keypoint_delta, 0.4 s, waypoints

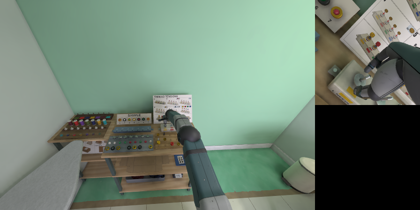R 72 700 778, 0 100 0, -12 0 99, 22, tips 15 20 125, 15 72 126, 6 44 64. Camera 764, 0 52 85, 100 0 0

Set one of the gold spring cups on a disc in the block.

R478492470502499494498499505t500497500i500505500m500500509
